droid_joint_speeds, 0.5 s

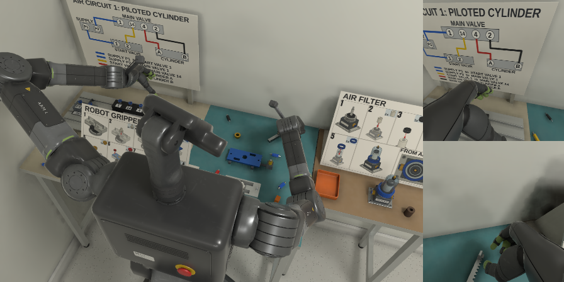R joints 40 18 -32 70 10 -62 72, 649 -195 65, 25 33 -91, 80 -60 0, 13, tips 15 27 124, 15 66 125, 6 43 74, -10 40 66, -22 39 60. L joints -41 124 21 111 48 -24 125, 532 303 270, 29 -51 -81, -86 -50 0, 96, tips 15 12 123, 21 -106 124, 4 -106 125, -13 -107 122, -28 -104 102. Torso joints 380. Base. Camera -355 -198 1159, 61 19 -77, 30 -95 0

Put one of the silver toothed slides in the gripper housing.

[0.01, -0.02, 0.00, -0.03, -0.02, 0.00, 0.02, 0.87, 0.000, 0.000, 0.000, 0.000, 0.000, 0.000, 0.000, 0.000, 0.000, 0.000, 0.000, 0.000, 0.000, 0.000, 0.000, 0.00, 0.00, 0.00, 0.00, 0.00, 0.00, 0.00, 0.00, 0.000, 0.000, 0.000, 0.000, 0.000, 0.000, 0.000, 0.000, 0.000, 0.000, 0.000, 0.000, 0.000, 0.000, 0.000, 0.000, 0.000, 0.000, 0.000]
